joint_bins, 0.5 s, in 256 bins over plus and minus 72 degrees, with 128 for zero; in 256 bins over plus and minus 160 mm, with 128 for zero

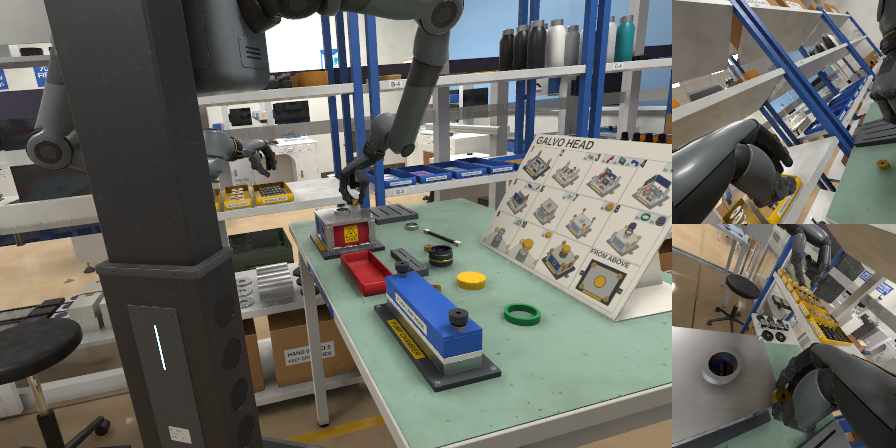R joints 62 68 -114 92 -16 19 69, 459 -199 107, 0 0 -100, 24 97 -1, 16, tips 15 31 123, 25 64 124, 6 62 123, -13 40 62. L joints -10 37 -54 116 -62 -44 88, 436 56 207, 56 -12 -82, -81 14 -57, 12, tips 16 -32 123, 25 -61 124, 6 -61 125, -13 -40 67. Torso joints 860. Base. Camera -687 -523 377, 91 31 -28, 30 -95 -8

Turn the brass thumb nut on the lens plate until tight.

96 129 156 161 145 27 180 6 127 114 134 129 135 131 128 134 131 128 129 125 128 128 128 128 128 128 128 33 128 128 128 128 128 128 128 128 128 128 128 128 129 128 128 128
